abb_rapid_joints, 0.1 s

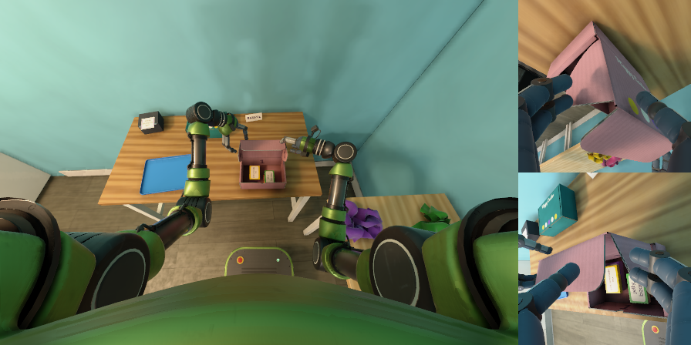R joints 12 3 115 77 -80 95, 574 -129 243, 54 50 -68, -4 -79 -61, 52, tips 0 -35 145, 12 34 146, -12 34 147. L joints -1 24 96 44 -88 153, 609 91 210, -11 -33 -94, 70 -70 17, 66, tips 0 42 145, 12 -41 146, -12 -41 146. Torso joints 640. Base. Head 0 61. Camera 99 0 848, 49 0 -87, 0 -100 0
T_ROB_R: MoveAbsJ [11.5,2.5,114.7,76.8,-80.4,95.0], vmax, fine, tool0;
T_ROB_R: g_MoveTo 51.7;
T_ROB_R: Set_thumb [0.0,-35.1,145.3];
T_ROB_R: Set_index [11.5,33.8,146.4];
T_ROB_R: Set_middle [-11.5,33.7,146.5];
T_ROB_L: MoveAbsJ [-0.7,23.5,96.0,44.3,-88.3,152.6], vmax, fine, tool0;
T_ROB_L: g_MoveTo 66.0;
T_ROB_L: Set_thumb [0.0,42.1,145.1];
T_ROB_L: Set_index [11.5,-41.1,146.4];
T_ROB_L: Set_middle [-11.5,-40.8,146.2];
Set_torso [639.5];
Set_base [0.0,0.0,0.0];
Set_head [0.0,60.8];

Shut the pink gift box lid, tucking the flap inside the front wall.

T_ROB_R: MoveAbsJ [11.4,3.1,113.2,77.2,-78.8,95.4], vmax, fine, tool0;
T_ROB_R: g_MoveTo 51.9;
T_ROB_R: Set_thumb [0.0,-35.2,145.3];
T_ROB_R: Set_index [11.5,34.1,146.5];
T_ROB_R: Set_middle [-11.5,33.8,146.5];
T_ROB_L: MoveAbsJ [-0.7,23.5,96.1,44.3,-88.4,152.6], vmax, fine, tool0;
T_ROB_L: g_MoveTo 66.6;
T_ROB_L: Set_thumb [0.0,41.9,145.1];
T_ROB_L: Set_index [11.5,-40.7,146.5];
T_ROB_L: Set_middle [-11.5,-41.2,146.2];
Set_head [-0.1,60.8];
